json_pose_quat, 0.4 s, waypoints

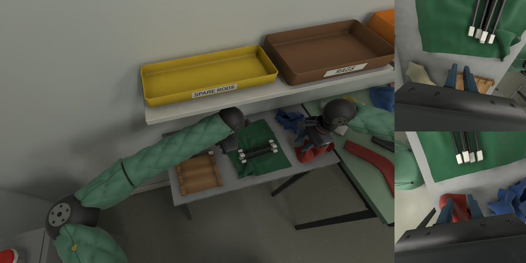R 678 -267 58, 0 14 -99, 100 4 0, 35. L 728 51 59, 0 1 -100, -100 -5 0, 16. Base. Camera 416 211 748, 52 -9 -85, -21 -98 -3
{"right": {"position": [0.678, -0.267, 0.058], "rotation": [0.050, -0.692, -0.718, -0.051], "gripper": 0.035}, "left": {"position": [0.728, 0.051, 0.059], "rotation": [0.003, -0.726, 0.688, 0.000], "gripper": 0.016}, "base": [0.000, 0.000, 0.000]}

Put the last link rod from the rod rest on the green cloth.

{"right": {"position": [0.678, -0.267, 0.057]}, "left": {"position": [0.741, 0.168, 0.051], "rotation": [0.003, -0.722, 0.692, 0.001]}}
